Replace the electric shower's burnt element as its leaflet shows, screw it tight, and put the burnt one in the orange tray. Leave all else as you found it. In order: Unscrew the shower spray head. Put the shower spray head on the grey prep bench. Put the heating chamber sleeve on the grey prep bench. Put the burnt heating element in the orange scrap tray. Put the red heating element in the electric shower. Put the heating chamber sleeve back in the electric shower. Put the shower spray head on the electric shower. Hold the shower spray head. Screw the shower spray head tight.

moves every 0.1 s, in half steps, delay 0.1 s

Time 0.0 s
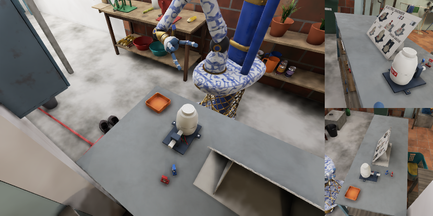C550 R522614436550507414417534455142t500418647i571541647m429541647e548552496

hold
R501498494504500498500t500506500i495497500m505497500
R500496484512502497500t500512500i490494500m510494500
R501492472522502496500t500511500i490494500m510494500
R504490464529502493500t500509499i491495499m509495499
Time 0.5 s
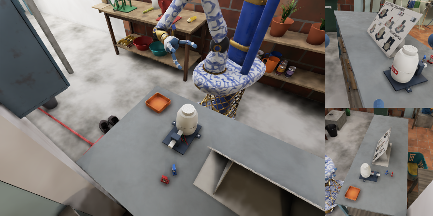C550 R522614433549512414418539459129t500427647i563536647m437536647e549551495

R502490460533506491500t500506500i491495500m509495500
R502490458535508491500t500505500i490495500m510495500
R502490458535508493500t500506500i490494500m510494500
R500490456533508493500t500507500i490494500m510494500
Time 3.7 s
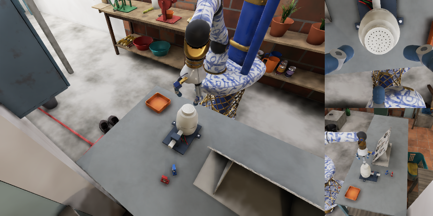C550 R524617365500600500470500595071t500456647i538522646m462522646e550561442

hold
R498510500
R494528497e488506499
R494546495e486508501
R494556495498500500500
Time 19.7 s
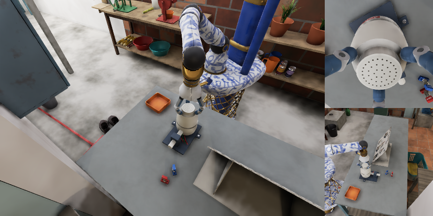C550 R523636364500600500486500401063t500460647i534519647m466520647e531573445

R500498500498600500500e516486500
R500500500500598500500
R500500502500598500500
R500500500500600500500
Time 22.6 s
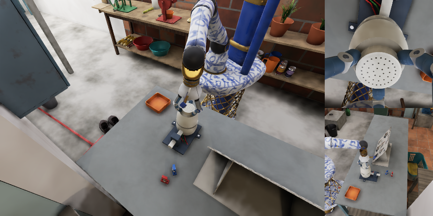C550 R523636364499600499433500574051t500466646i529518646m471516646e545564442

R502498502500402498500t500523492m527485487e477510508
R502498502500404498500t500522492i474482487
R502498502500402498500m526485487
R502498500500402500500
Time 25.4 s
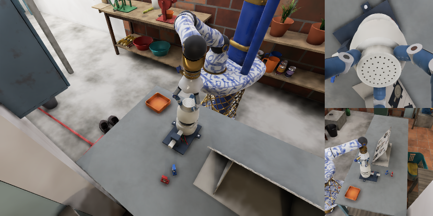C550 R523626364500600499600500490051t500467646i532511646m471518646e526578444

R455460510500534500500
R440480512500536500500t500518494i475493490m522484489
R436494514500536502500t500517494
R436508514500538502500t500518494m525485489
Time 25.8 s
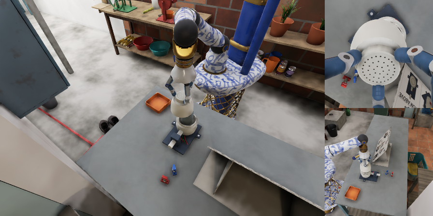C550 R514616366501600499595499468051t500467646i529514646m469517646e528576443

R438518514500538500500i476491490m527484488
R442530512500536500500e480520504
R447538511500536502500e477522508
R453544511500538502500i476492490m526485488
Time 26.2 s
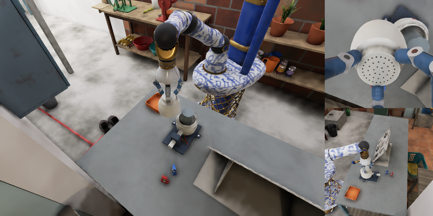C550 R500620369500600499581499442051t500467646i529514645m468516646e525580444

R459550510500538500500
R465556509500536500500
R473560505500536500500i476493491
R480562504500538500500
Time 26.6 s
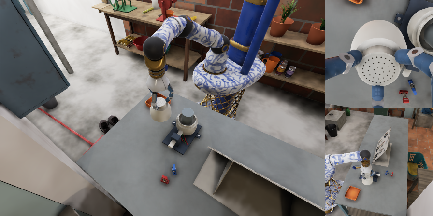C550 R491632371500600499562499421051t500468646i528515645m468517646e521584445

R483562504500536500500
R490560503498534500500t500516495m527486489
R494556501498532500500e485516513
R496546502500524500500
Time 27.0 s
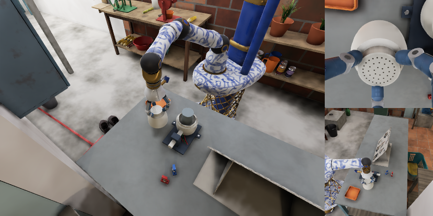C550 R487646372500600499537499407051t500468646i528516645m467517646e517587447

R498534502500518500500i477493491
R500516500t500515495m526487490
R500504500
Rt500514495i478494492
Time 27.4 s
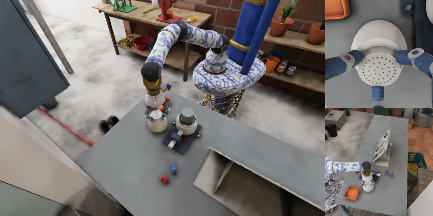C550 R486654372500600499524499403051t500468646i527516645m467517646e515590448

hold
R502500502500500502500
R504508504
R505514507500500504500
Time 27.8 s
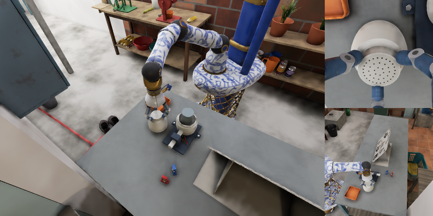C550 R486654372500600499524499403051t500468646i527517645m467517647e515589448

R503514506t499513495i479494492m526488489
R502510502
hold
Rt499513496i478493492m528488489
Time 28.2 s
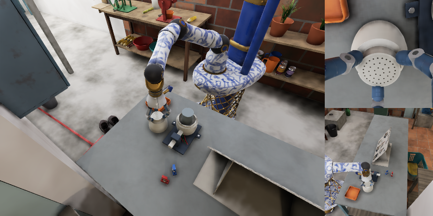C550 R487657373498600499524499403051t500469645i527517645m467517646e515589450

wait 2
Rt500507498i488496497m515493496
Rt500500499i499500500m500499500
Rt500499500i501500500m499500500
Rt500499500i501501500m499501500
Rt500498500i501501500m499501500
Rt500498500i502502500m499501500
Rt500493500i506504500m496503500
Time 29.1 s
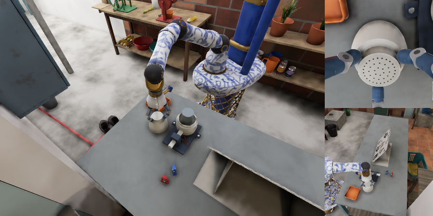C550 R487657373498600499524499403057t500466646i530518646m464519647e515589450

Rt500493501
Ri505502501m499502500
Rm501500500
R500490500498502500500t500499500i502500500
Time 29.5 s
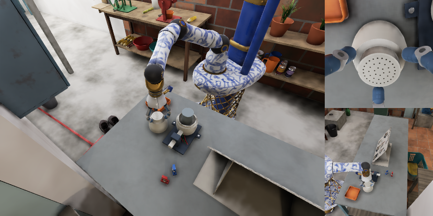C550 R487657373498600499524499403068t500459647i536521647m462522647e515589450

R502470500498504500500t500499500
R510454501494510501500m501500500
R522448498486518501500
R535446495480526500500e512456543
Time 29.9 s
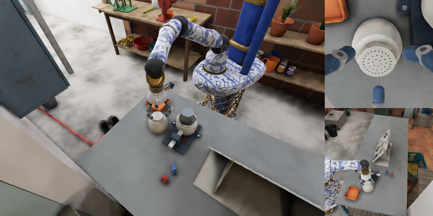C550 R489650372497600495518495402069t500458647i537521646m463521647e516585452

R545450492480528502500e516454546
R551456491480528502500
R557462492478528500500
R559466492478528500500
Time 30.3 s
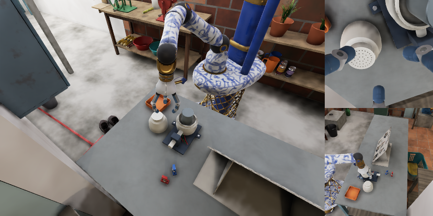C550 R499640370493598480497480402069t500458647i537521646m463521647e520575461

R561470490480528500500
R563476488480528500500
R565482488478526500500
R563494490478526500500
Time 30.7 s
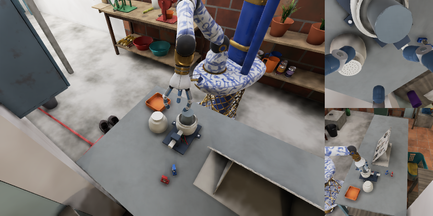C550 R513634367486593467477464410069t500458647i537521646m463521647e530563467

R559512490480526500500
R543530492484522500500
R520542496490512501500e519492490
R506548501496506500500e499504488
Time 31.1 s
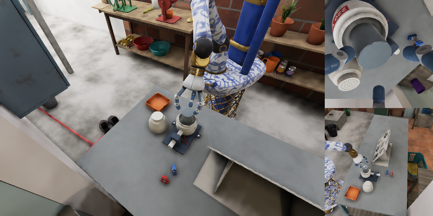C550 R523638365478588457462452421069t500458647i537521646m463521647e542555468

R500544500e493508485
R500530500e495506489
Re496502496
hold
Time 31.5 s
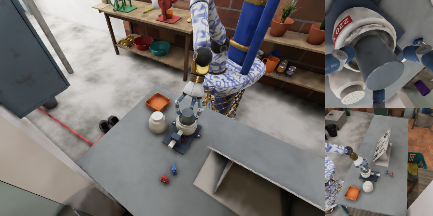C550 R524646365478587457461452422069t500458647i537521646m463521647e542556465

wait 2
Rt500506500i495497500m505497500
Rt500511500i491495500m510494500
Rt500511500i490494500m510494500
Rt500503499i495497499m505497499
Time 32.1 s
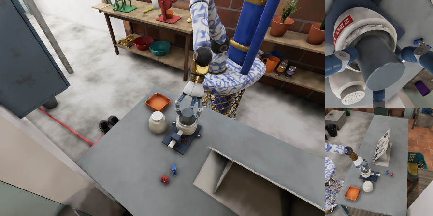C550 R524646365478587457461452422059t500464647i533519646m467519647e542556465

Rt500504498i492496498m508496497
Rt500507497i489494496m512494495
R500490500
R500468500m510495497
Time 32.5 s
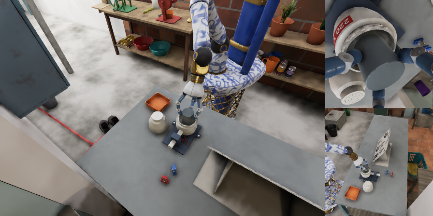C550 R524646365478587457461452422052t500467646i531517646m470517646e542556465

R500450500
R500438500
R514440497500498500500
R539452492502492500500
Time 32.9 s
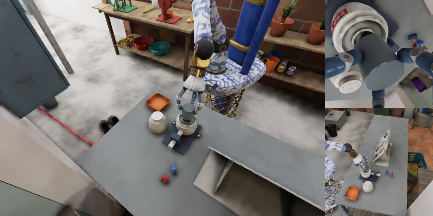C550 R524636365478587457461452422052t500467646i531517646m470516646e544554468

R561476488502490500500e511496495
R580502484502488498500e510498483
R582530484504486498500e509502473
R574554485504486498500e502508464
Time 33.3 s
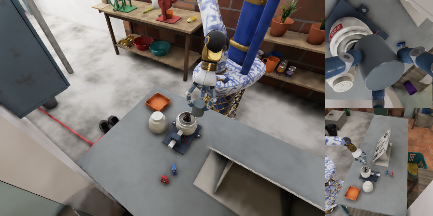C550 R536630363481588457466453419052t500467646i531517646m470516646e547552468

R562570486502488498500e494514459
R551580489502488498500
R541586494504486498500
R531584495504486498500
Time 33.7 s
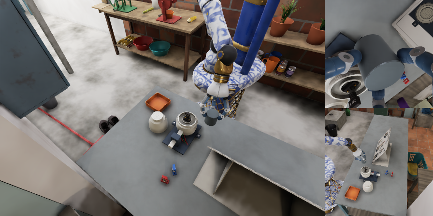C550 R549643360485589457473455415052t500467646i531517646m470516646e547555459

R522572496502490498500
R512552499500492498500
R506530501
R502510500i489496497m510496497
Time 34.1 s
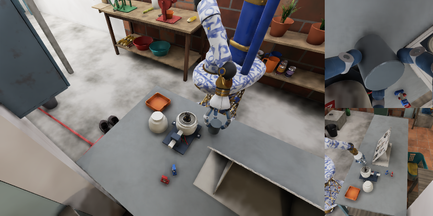C550 R556661358491590458481457412052t500467646i531517646m470516646e544560450

hold
hold
hold
hold
R498512500496500502500
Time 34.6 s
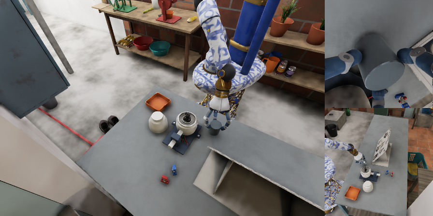C550 R556663358491590458481457412052t500467646i530517646m470516646e544560449

R498524500494500501500
R502522500
R500514500
R500508500
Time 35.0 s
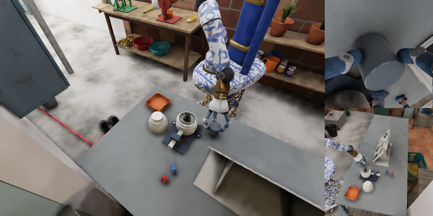C550 R556666358491589456481455413052t500467646i530517646m470516646e546560447

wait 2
Rt500503500i494497499m506498499
Rt500499500i500499500m500499500
Ri501500500m499500500
Rt500498500i501501500m499501500
Rt500498500i501501500m499501500
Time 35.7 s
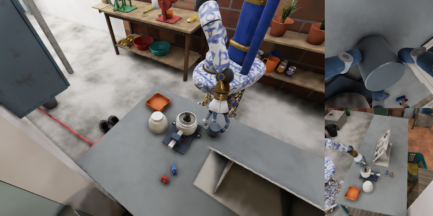C550 R556667358490589456482455413055t500466646i532518646m468517646e546561447

Rt500497500i502501500m498501500
Rt500497500i502501500m498502500
Rt500497500i502501500m498502500
Rt500497500
Ri501501500m499501500
R500488502
R500468502e494494521
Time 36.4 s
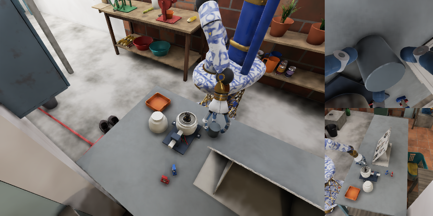C550 R556668358490589456481455413063t500461646i534519646m466520646e546561447

R496446502498504500500e499486532
R490430501496510502500t500499500
R475424506494516503500t500499500
R455426512492522503500t500500501
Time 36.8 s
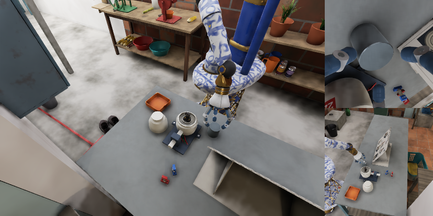C550 R555659358489589455480454414064t500460646i534520646m465520646e547557453

R434434516492528503500
R424446517491528505500
R420456518491526505500
R420464520491526505500
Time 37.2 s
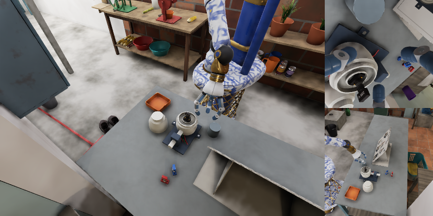C550 R542642362477585452465447423064t500460647i534520646m465520646e554551463

R428474517491524505500e508492517
R449486511494518503500e501498510
R469494507498510502500e504498502
R488498503e504498500
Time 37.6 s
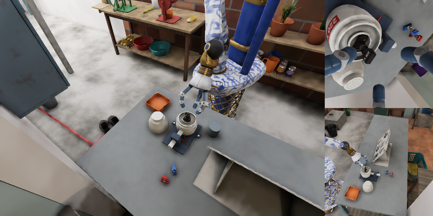C550 R526636365467581452454442433064t500460647i534520646m465520646e556549467

Re502500500
R500500502
hold
hold
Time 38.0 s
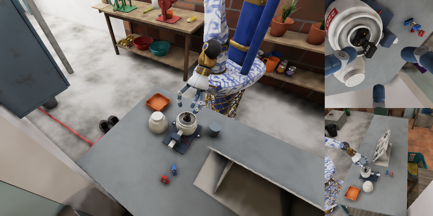C550 R525636366466581453453441434064t500460647i534520646m465520646e557549467

R500512500t500506500i496497500m504498500
R500524500t500512500i491495500m509495500
R500528498t500511500i490494500m510494500
R500526500t500503499i496498499m504498499
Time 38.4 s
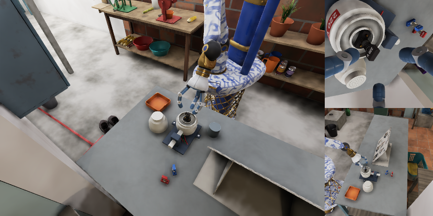C550 R525638366466581453453442434054t500466647i531518646m469518646e556550466

R500524500t500506498i492495498m508495498
R500522500t500501500i498499500m502499500
R500522500t500503500i498499500m502499500
R500518500t500499501i501501501m499501501
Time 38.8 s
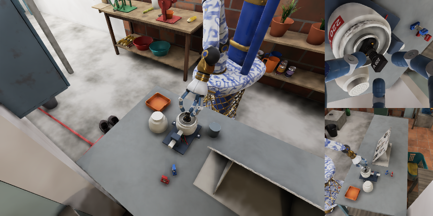C550 R524643365466581453453441434038t500473646i523513645m477513645e555551464

R500510500t500502500i498499500m502499500
Rt500499501i501500501m499500501
hold
hold
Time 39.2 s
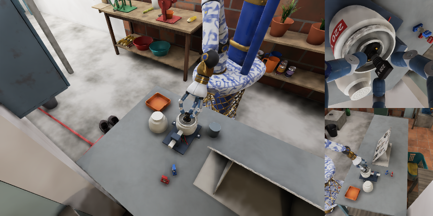C550 R524647365466581453453441434036t500474646i523513646m477513646e554551462

R500502500t500503500i498499500m502499500
R500504500t500509500i493496500m507496500
Rt500513500i490494500m510494500
Rt500506500i491495500m509495500
Rt500505500i498499500m501500500
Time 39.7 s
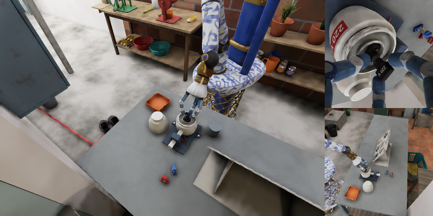C550 R524647365466581453453441434024t500481647i518510647m482510647e554551462

Rt500503498i496498497m505498497
Rt500506497i491496495m509496495
R500496500t500507496i488494494m512494494
R500476502t500505497
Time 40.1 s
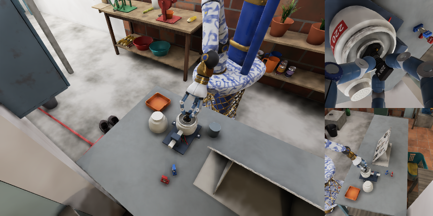C550 R524647365466581453453441434019t500486646i517509647m483509647e554551462

R495456506
R478456524498498500500t500502499i489497495
R455470544500496500500e503488547
R438492560500496500500e491494549
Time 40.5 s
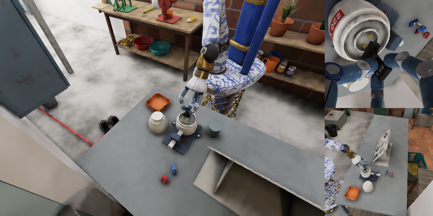C550 R522640368466581452453441434015t500490644i516507646m483507646e557549467

R427512571500496500500
R426524573500496500500
R426532573500496500500
R429538571500496500500m512497495
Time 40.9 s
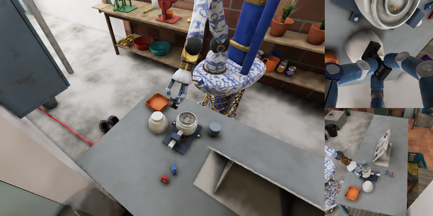C550 R507641383467581451456441432015t500490644i516506646m483507646e554549478

R429542571500496500500i489498495
R433546566502496500500
R438550562502496500500
R455540546
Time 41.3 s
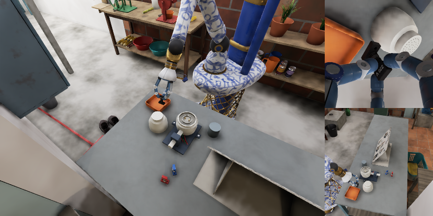C550 R492651398469581450458441431015t500490644i516507646m483507646e542554488

R471528531
R486516515
hold
hold
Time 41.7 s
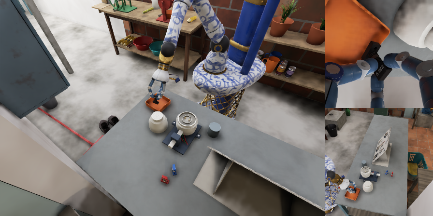C550 R484658405470581450459441430015t500490644i516507646m483507646e537558493

hold
R500512502504500498500m512498495e488508499
R500526502510498497500e483510490
R500532502e486508479
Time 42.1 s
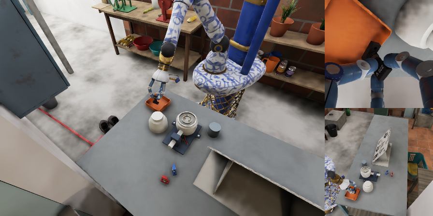C550 R484659406470582451458443429015t500490644i516507646m483507646e536558492

R500532500504500500500t500501499e490504475
R500526500i488498495e494502477
R500518500e498500482
R502510500e501500490
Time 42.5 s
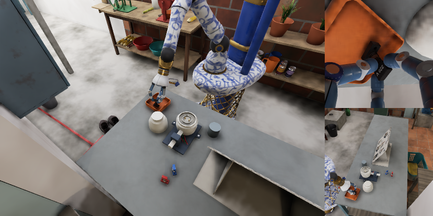C550 R484666406471584454459446427015t500490644i516507646m483507646e533560488

Re500500496
hold
Ri488499495
Rt500501500i491499497m509498496
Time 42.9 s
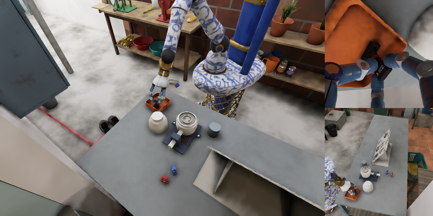C550 R484667406471584454459446427015t500490644i516507646m483507646e533560486

Ri497500499m503499499
Rt500499500i501500500m499500500
Rt500498500i501500500m499501500
Rt500497500i501501500m499501500
